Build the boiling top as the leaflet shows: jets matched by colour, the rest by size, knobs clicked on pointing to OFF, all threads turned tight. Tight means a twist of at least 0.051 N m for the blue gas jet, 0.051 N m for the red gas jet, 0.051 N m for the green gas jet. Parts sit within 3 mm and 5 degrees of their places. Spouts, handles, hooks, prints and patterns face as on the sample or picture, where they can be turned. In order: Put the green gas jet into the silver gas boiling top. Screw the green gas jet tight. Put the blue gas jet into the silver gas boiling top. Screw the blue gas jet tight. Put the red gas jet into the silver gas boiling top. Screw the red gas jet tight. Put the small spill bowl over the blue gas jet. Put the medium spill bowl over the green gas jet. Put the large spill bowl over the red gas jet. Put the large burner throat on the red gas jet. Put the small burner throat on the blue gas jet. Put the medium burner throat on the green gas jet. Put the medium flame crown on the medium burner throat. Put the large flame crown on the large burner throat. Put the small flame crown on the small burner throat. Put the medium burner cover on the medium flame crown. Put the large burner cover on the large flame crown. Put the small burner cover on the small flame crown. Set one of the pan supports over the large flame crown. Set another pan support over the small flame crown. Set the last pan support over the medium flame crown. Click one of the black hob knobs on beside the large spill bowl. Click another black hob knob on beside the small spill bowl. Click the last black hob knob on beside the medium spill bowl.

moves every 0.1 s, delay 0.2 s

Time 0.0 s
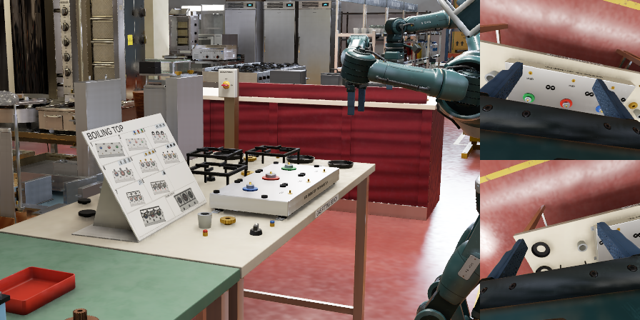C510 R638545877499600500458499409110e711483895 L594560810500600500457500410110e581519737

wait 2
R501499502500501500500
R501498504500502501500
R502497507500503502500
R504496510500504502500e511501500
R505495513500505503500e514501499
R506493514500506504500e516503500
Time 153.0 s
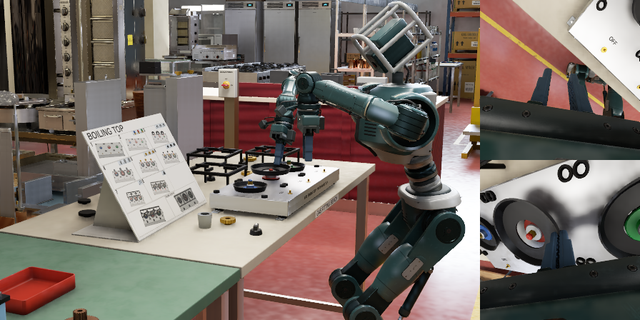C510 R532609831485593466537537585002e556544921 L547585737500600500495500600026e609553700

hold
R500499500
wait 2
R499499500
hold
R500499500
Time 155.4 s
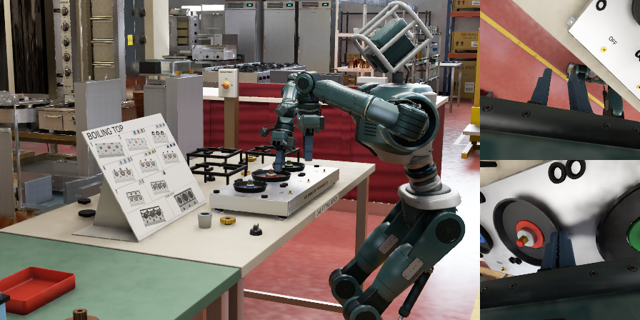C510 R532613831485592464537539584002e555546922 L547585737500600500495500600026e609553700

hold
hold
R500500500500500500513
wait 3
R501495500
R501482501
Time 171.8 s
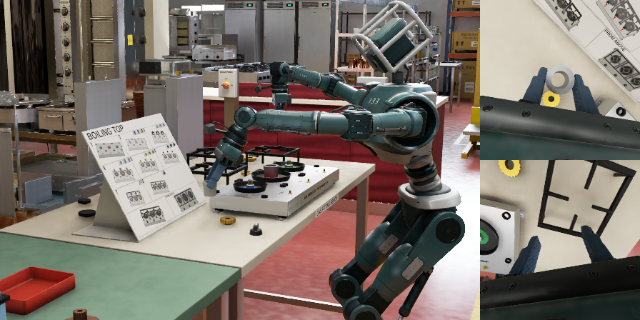C510 R538585917500600500495500600064e596550960 L478598729450586493487500599040e579555715

L526492546501516500500
L527498548501515500500
L526500548500514500500
L526502548500514501500
L526505546501513501500e502498499
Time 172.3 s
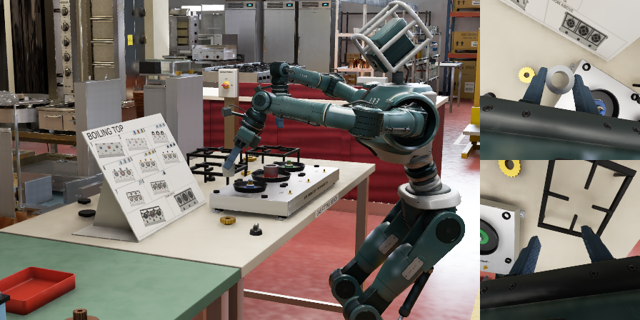C510 R538585917500600500495500600064e596550960 L492592753450586507514500599040e584554711

L525510544501512501500
L522514539501510501500
L514520525500506501500
L506523511500503501500
L502516503
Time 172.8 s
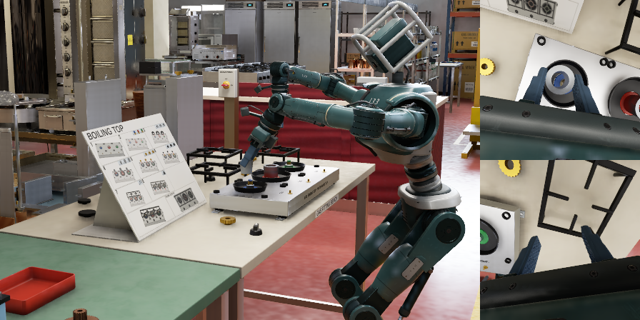C510 R538585917500600500495500600064e596550960 L505597775451585518535500594040e584556711

hold
R500500500
hold
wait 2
L500501500
L500503500500500499500
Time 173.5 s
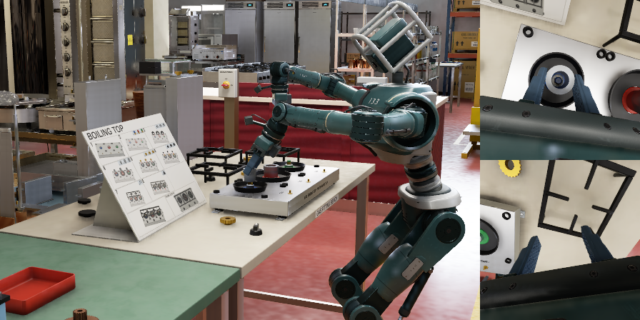C510 R538585917500600500495500600064e596550960 L506602777451585519536500593040e584557711

L501505500
L501506500
L501506500
L500505500
L500505500
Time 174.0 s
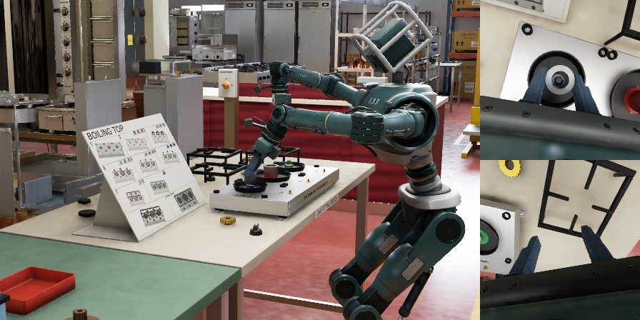C510 R538585917500600500495500600064e596550960 L506604777452585519536500593040e584558711

L500505500
L500505499
L500505499
L500505499
L500505500
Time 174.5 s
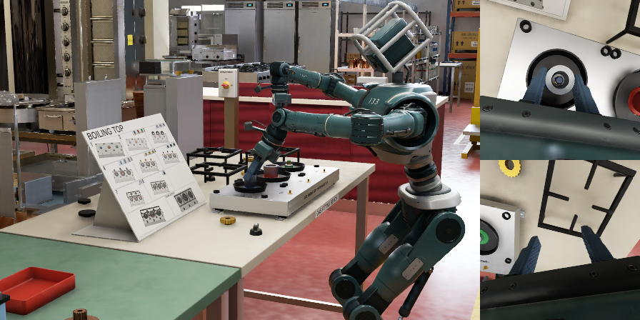C510 R538585917500600500495500600064e596550960 L506607777452585519536500593040e584559711

L500505500
hold
L500500500
hold
hold
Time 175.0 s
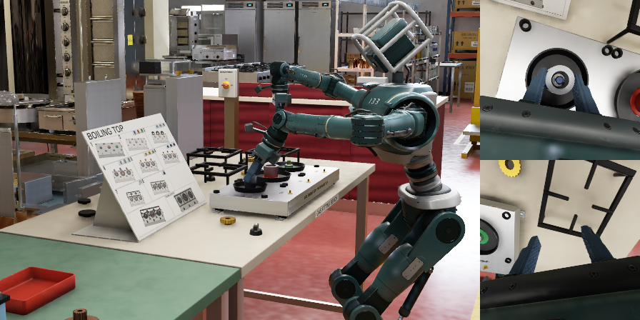C510 R538585917500600500495500600064e596550960 L506608777451585519536500593040e584560711

hold
hold
hold
L500500499500500500513
hold
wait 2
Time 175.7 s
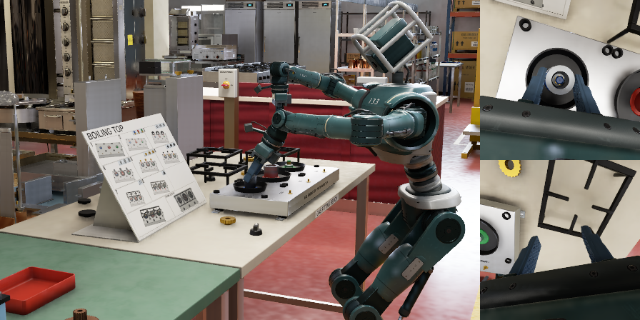C510 R538585917500600500495500600064e596550960 L506608777451585519536500593050e584560711

L500493500
L500481500
L503468498500498498500
L509458493500496493500
L518458483500493489500
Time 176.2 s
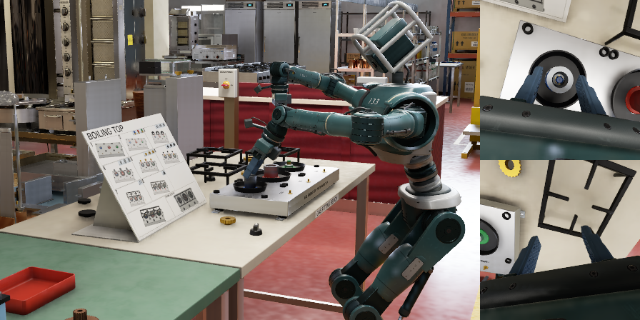C510 R538585917500600500495500600064e596550960 L506601776452586518535500594053e584557711

L528466473500491486500
L536478465499489484500
L541488462498489483500
L542495460497488483500
L543499459497488484500e527498487
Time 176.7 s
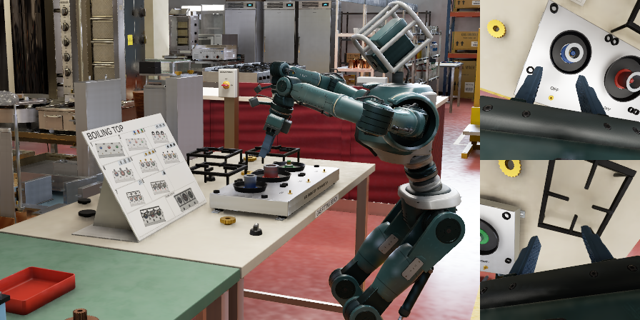C510 R538585917500600500495500600064e596550960 L521585762472595511518494598053e591551707

L542501459496488485500
L541501461496490486500
L536501465496492488500
L529501472497494492500
L519501482498496495500
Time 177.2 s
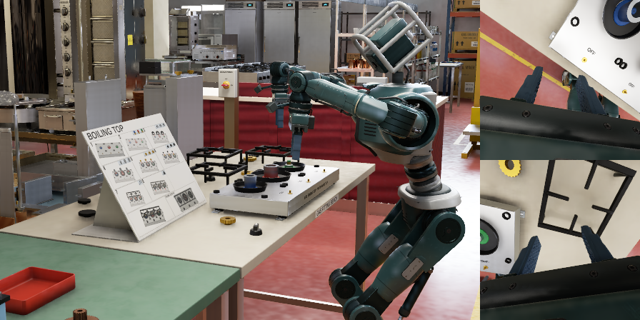C510 R538585917500600500495500600064e596550960 L542585742496600502499498600053e605552701

L509501492
hold
hold
hold
B500501500
B501503500
